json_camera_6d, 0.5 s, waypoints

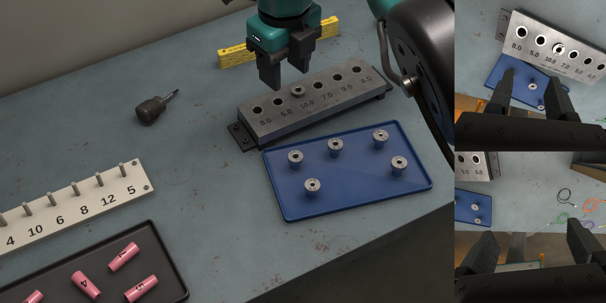R 362 -285 826, 7 63 78, 79 -51 34, 94. L 83 -121 873, 7 63 77, 79 -51 34, 44. Camera 747, -7 -63 -78
{"right": {"position": [0.362, -0.285, 0.826], "rotation": [-0.613, -0.586, 0.530, 0.787, -0.514, 0.342], "gripper": 0.094}, "left": {"position": [0.083, -0.121, 0.873], "rotation": [-0.613, -0.582, 0.534, 0.787, -0.513, 0.344], "gripper": 0.044}}

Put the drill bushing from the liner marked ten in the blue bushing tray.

{"right": {"position": [0.362, -0.285, 0.826], "rotation": [-0.613, -0.586, 0.530, 0.787, -0.514, 0.342], "gripper": 0.094}, "left": {"position": [0.113, -0.125, 0.948], "rotation": [-0.613, -0.584, 0.532, 0.786, -0.514, 0.343], "gripper": 0.044}}
